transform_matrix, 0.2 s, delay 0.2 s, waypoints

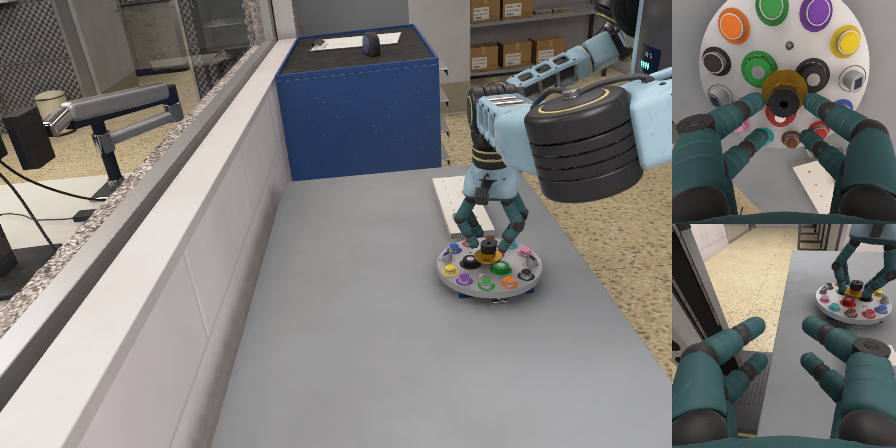R 215 -250 110, -9 96 -27, 100 9 0, 30, tips 19 -23 131, 19 23 131, -19 23 131, -19 -23 131. L 350 -28 66, -1 0 -100, 92 -40 -1, 31, tips 19 23 131, 19 -23 131, -19 -23 131, -19 23 131. Base. Camera 540 767 531, 7 -88 -46, -99 -2 -11
right matrix: -0.026 0.996 -0.089 0.215 0.273 0.093 0.958 -0.250 0.962 0.001 -0.274 0.110; gripper: 0.030; thumb: 0.019 -0.023 0.131; index: 0.019 0.023 0.131; middle: -0.019 0.023 0.131; ring: -0.019 -0.023 0.131
left matrix: 0.403 0.915 -0.005 0.350 0.915 -0.403 0.001 -0.028 -0.001 -0.005 -1.000 0.066; gripper: 0.031; thumb: 0.019 0.023 0.131; index: 0.019 -0.023 0.131; middle: -0.019 -0.023 0.131; ring: -0.019 0.023 0.131
base: 0.000 0.000 0.000

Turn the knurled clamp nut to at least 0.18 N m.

right matrix: -0.023 0.995 -0.092 0.215 0.273 0.095 0.957 -0.250 0.962 -0.003 -0.274 0.110; gripper: 0.029
left matrix: -0.187 0.982 0.003 0.361 0.982 0.187 -0.001 -0.029 -0.002 0.003 -1.000 0.065; thumb: 0.019 0.024 0.131; ring: -0.019 0.022 0.131
